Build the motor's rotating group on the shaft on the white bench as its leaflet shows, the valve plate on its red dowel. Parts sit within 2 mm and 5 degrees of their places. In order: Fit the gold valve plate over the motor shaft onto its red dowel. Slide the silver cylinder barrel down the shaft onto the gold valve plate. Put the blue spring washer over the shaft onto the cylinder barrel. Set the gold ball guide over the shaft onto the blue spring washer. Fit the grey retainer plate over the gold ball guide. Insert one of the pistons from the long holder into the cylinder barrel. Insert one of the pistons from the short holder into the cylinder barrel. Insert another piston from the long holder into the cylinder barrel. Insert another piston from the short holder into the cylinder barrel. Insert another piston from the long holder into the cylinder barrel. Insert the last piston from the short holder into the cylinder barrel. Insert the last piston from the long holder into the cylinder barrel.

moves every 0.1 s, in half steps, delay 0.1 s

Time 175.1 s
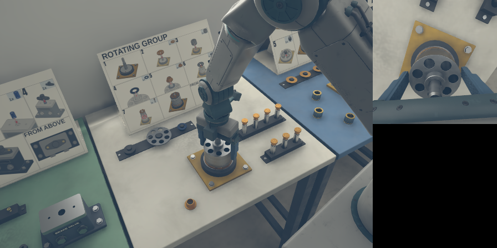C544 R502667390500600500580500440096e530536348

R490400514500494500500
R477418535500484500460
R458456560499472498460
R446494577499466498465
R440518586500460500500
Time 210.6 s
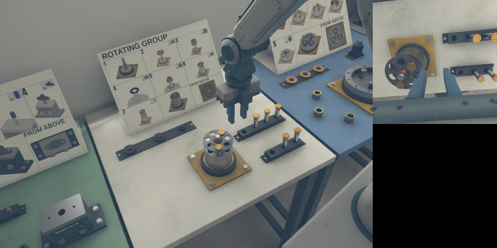C544 R519649403500600500589500545031e554525355

R573516586
R564532577
R554548562
R531554539
R514548517
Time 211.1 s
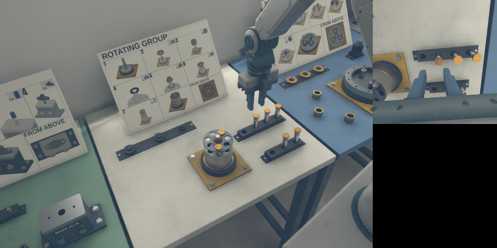C544 R535657423500600500589501545031e559531369

R502528503
R502510499
hold
hold
R498514501
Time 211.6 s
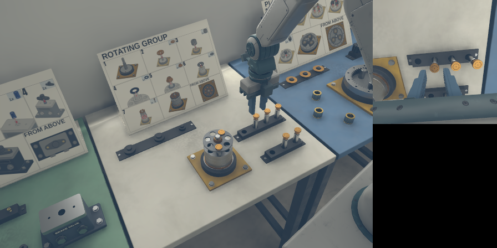C544 R536662424500600500589500545031e558534374

R498526501
R500532500
R501526502
R500516500
hold
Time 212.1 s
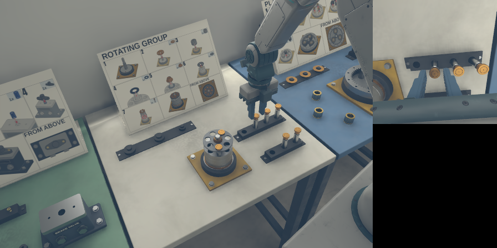C544 R536667424500600500589500545031e557537377

R500500500
R502500499500500500469
hold
R500500500
hold
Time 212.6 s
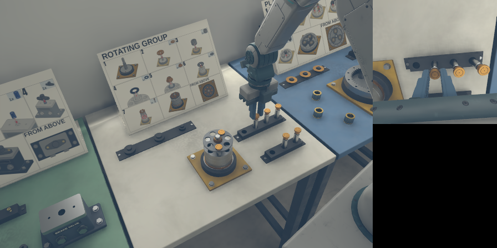C544 R536668424500600500589500545020e556538377

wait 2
R500480500
R500456500
R500430500
R500416500
R497402499
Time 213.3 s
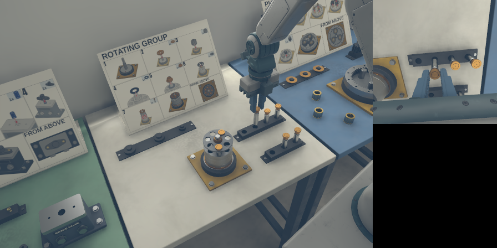C544 R536658424500600500589500545020e558534373

R494398492
R482406473
R466422453
R450450433
R442476421
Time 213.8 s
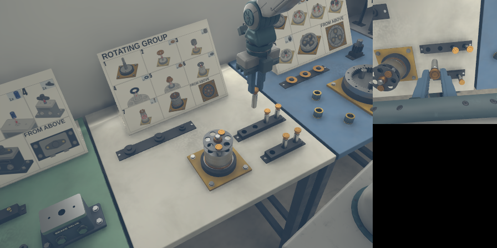C544 R531635418500600500589500545020e564523358

R437494414
R436498416
R437500414
R440500418
R449506428
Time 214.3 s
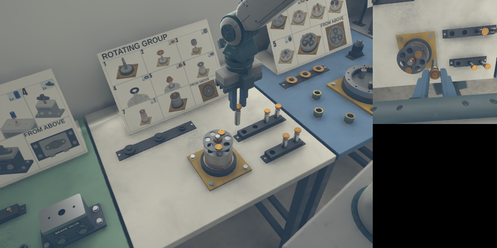C544 R516634396500600500589500545020e561519347

R459510446
R475520466
R489524483
R497518495
hold
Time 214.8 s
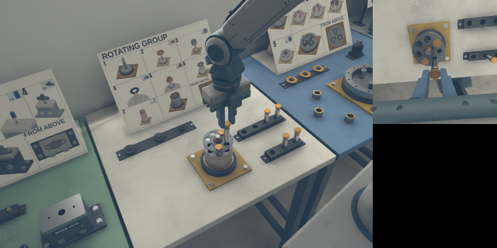C544 R508638386500600500589500545020e558519344

hold
hold
R502510499
R502522499
R502532499
R500532500
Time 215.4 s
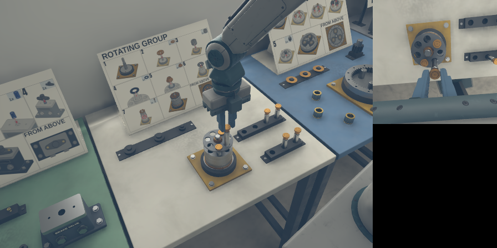C544 R508641385500600500589500545020e556520345

R501532502
R501530502
R500536500
R500540500
R498540501
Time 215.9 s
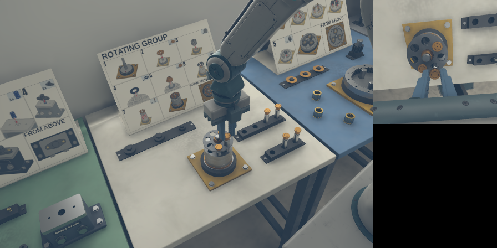C544 R508650385500600500589500545020e552523349

R498532501
R500518500
hold
hold
R501502502500500500511
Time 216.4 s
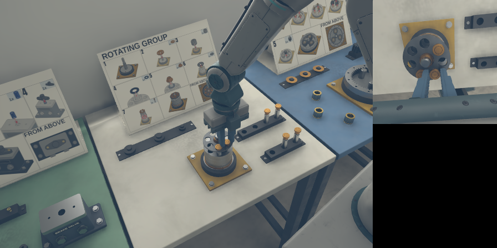C544 R508656385500600500589500545020e548526352

hold
R500500500
hold
R500496500
R502478499
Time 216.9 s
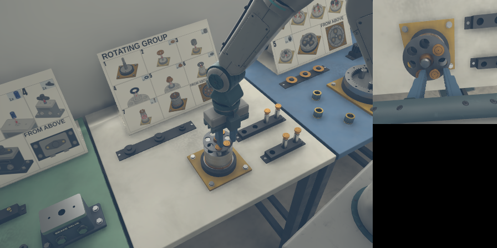C544 R508656386500600500589500545031e548526352

R507460503
R533454509500494500500
R564464520500486500500
R589484524500482500500
R598502528500480500500
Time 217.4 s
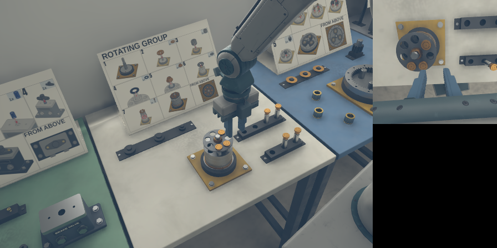C544 R517647388500600500586500550031e555522349

R602512530500478500500
R602514533500478500500
R603512532500478500500
R601516528499478498500
R586534524499482498500
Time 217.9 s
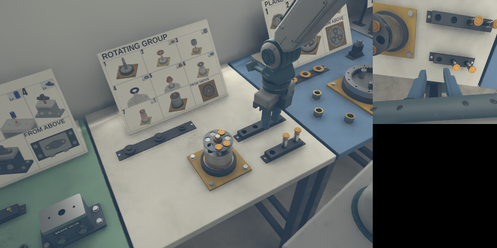C544 R543650396499600500575500566031e567519353

R568552519500486500500
R539554512500490500500
R518544505
R503524501
R500510500
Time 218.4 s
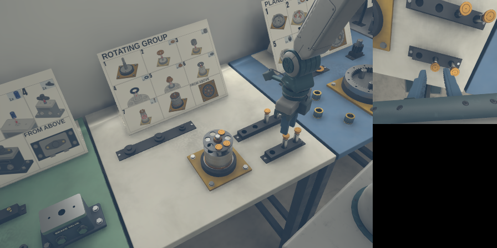C544 R555661399499600500569501573031e571523363

hold
hold
R498512501
R501526502
R501532502
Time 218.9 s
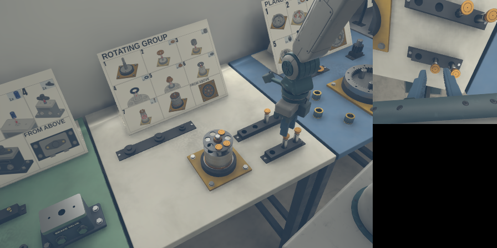C544 R554663399500600500569500573031e570525365

R501526502
R500514500502500499500
R500506500
hold
R500500500500500500469
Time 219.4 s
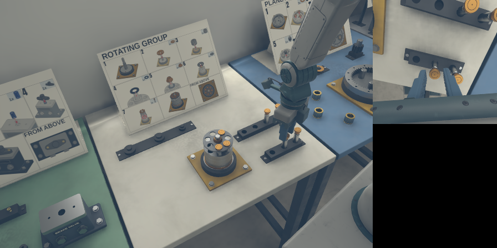C544 R554668400500600500569500573031e568528369

hold
hold
hold
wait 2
R500478500
R500454500
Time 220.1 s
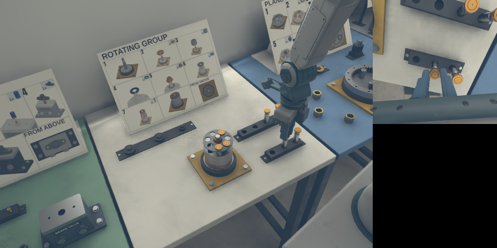C544 R554668400500600500569500573020e568528369

R500426500
R499410498
R497396499498500501500
R492392498
R469402497
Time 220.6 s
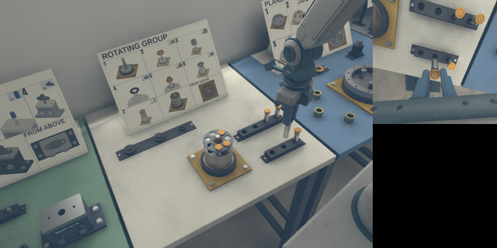C544 R554649400500600500569500573020e574518354

R439420493
R413452489
R397478487
R390496487500500500500
R387500487
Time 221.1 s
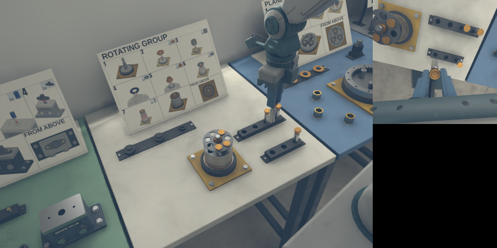C544 R538632397500600500569500573020e574515343

R388502484
R389500486
R390500487
R395502487
R410508488
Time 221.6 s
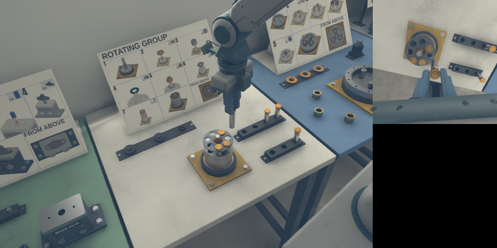C544 R510632394500600500569500572020e562519349

R431516491
R461526495
R484532498
R497522499
hold
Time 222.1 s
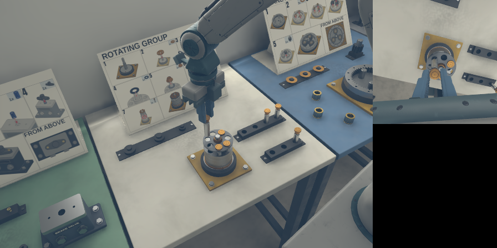C544 R495637392500600500569500572020e552525353

hold
R503512501
R504524502
R503532501
R501530502
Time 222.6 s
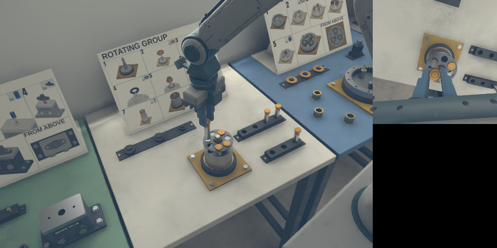C544 R495641392500600500569501572020e551526354

R500532500502500499500
R500534500
R499538498
R502544499
R500542500
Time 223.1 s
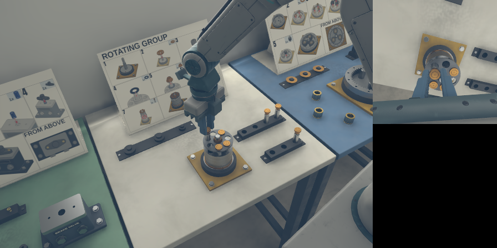C544 R495649392500600500569500572020e547529357

R500536500
R500520500
hold
hold
hold
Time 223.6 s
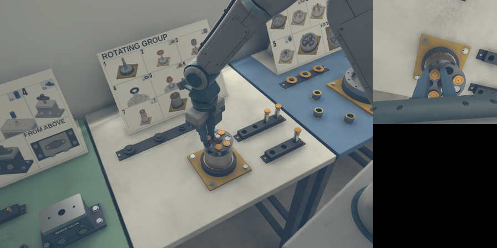C544 R495657391500600500569500572020e543532360

R500500500500500500511
hold
hold
hold
R500486500
R501464502
